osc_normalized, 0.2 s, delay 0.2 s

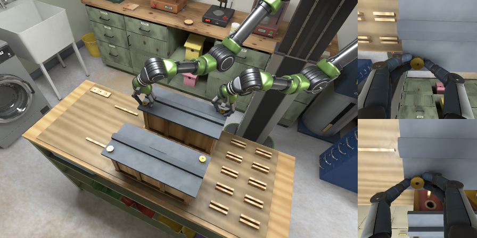R 565 -634 216, 0 1 -100, -11 99 1, 23, tips 0 -22 144, 12 19 146, -12 18 145. L 444 -275 217, 0 1 -100, -6 -100 -1, 24, tips 0 22 144, 12 -20 146, -12 -18 146. Base. Camera 1113 -235 936, -58 -23 -78, -41 91 4

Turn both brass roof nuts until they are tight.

[0.001, -0.003, 0.001, 0.001, 0.001, -0.147, 0.92, 0.000, 0.069, -0.027, 0.000, -0.042, -0.019, 0.000, -0.047, -0.013, 0.000, 0.000, 0.000, 0.007, -0.004, -0.136, 0.83, 0.000, -0.068, -0.023, 0.000, 0.042, -0.016, 0.000, 0.041, -0.012, 0.000, 0.000, 0.000]
